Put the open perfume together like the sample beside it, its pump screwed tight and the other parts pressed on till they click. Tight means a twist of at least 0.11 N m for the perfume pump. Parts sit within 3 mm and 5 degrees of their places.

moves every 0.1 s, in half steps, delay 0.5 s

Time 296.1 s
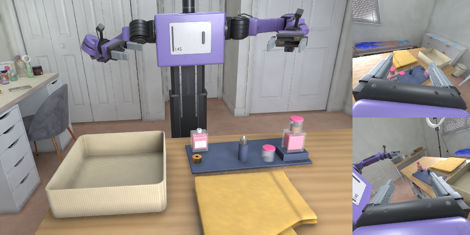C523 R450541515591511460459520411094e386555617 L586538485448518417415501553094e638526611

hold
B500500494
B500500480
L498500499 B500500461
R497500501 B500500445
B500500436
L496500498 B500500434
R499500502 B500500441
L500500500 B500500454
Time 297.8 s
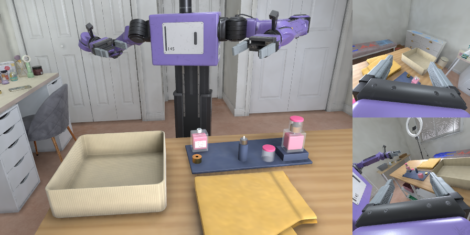C523 R427541534577511437436520426094e395555650 L549538467427518434433501574094e635526574

R511492474499504502500 L494508495501504494460
R521486448501510503500 L487518491501508489460
R528482422502514505500 L481528485502510483482
R535476399501518507500 L473542479504514475500
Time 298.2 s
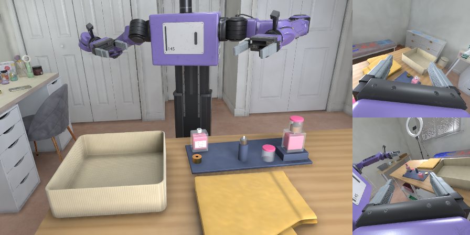C523 R428541533577511437436520426094e394555649 L550538468427518434433501574094e635526575

R542474386501522507500 L467550476507518470500
R547478380501524507500 L463558472507522465500
R548482383501526507500 L465560472507522465500
R548488401501522507500 L472552476504520471500
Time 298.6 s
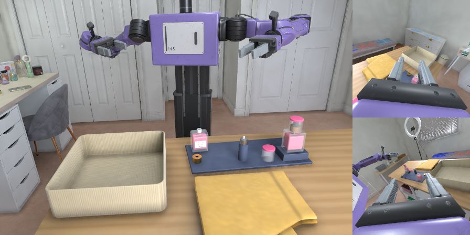C523 R430540528574512434433519428074e391554646 L549540467426522436435503576036e635526573

R544494421499516506500 L480540483504516475500
R539498439498514504500 L486530488504512480500
R535502446498512504500 L487526491503512481500
R535506446500514504500 L489528492503512481500
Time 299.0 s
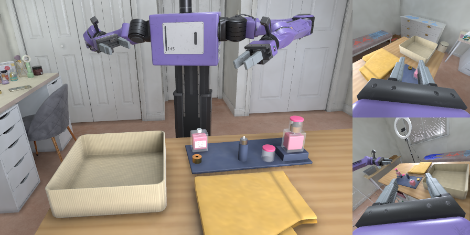C523 R437536508565516426424517437074e377543630 L543549463425537446446511583036e634526562

R538512445500514504500 L489530490503512481500
R541514444500516504500 L490532488504512480500
R549522442500516504500e510496399 L489536487503514477500
R561534435502520505500e519506379 L488542485504518471500
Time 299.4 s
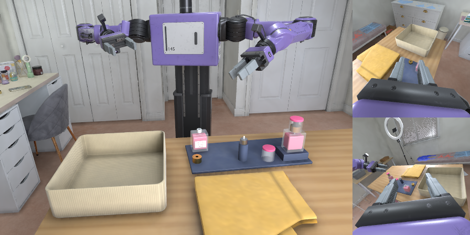C523 R445536494556519420417513445074e370528611 L539556459426550455456516589036e631528552

R574552433502522505500 L489550483504522466500
R583566437499522506500 L492554480505524464500
R586580448499522506500 L497556480506524463500
R586588461499520506500 L502552483506524463500
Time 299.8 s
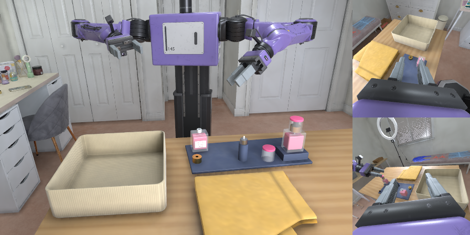C523 R452538484549521415413511452074e370522596 L537562457430560461465519592036e629529545

R583594476502518505500 L505546487506524463500
R580600486502516505500 L509544487506522463500
R578604494502514505500 L511542483506522463500
R577606500502514505500 L515540481507524461500e454506455
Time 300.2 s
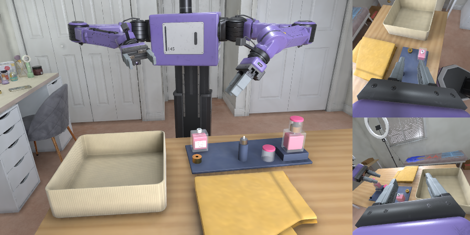C523 R464547473538523410407508463074e375524574 L535570454438574472482521596036e624531536

R575606503500512504500 L517538477507524461500
R572608509501510503500 L518536474506524463500
R572608513501508503500 L520534470506524463500
R569608518501508503500 L522530466506524463500
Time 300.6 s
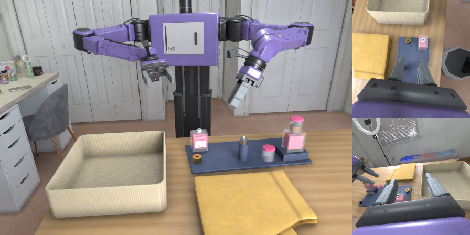C523 R479563469527524407404505473074e387531554 L536579452453587483500519598036e617531526

R567604519501508503500 L523526465505522464500
R562596519501506503500 L524520467504520466500
R552582518501506503500 L518516474503516472500
R538560513 L514510482501512480500
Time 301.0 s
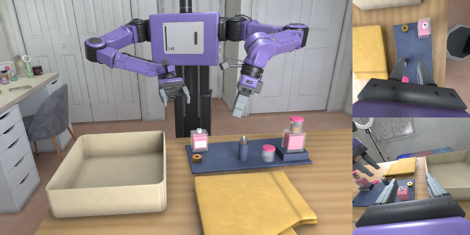C523 R492582469520525405402502480074e402541542 L539586447473596493519513597036e608532518

R522536509e529530504 L508508489501508489500
hold
hold
R500500500
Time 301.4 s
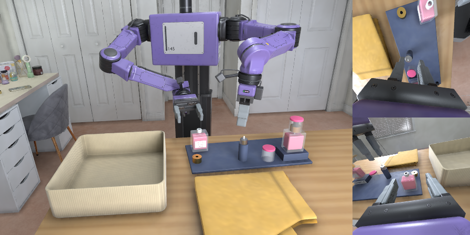C523 R504600472515526405401501484074e417553538 L544590441493600499533503594036e597531511

hold
hold
R499506493 L500508500
R499514484500502500500 L500518500
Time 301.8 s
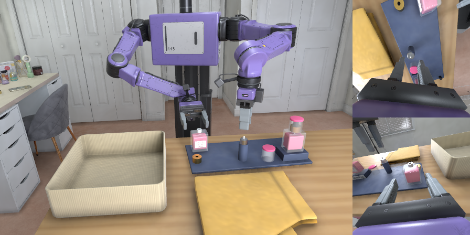C523 R508606474514526404401500486074e424558538 L545592439500600500538500592036e593531508

R502526467 L501538498501500498500e494518499
R505534455500504500500 L499552497e493526501
R506532449 L499558497e491530500
R505526451 L501554498
R505520453 L500542500
R504516454 L500530500
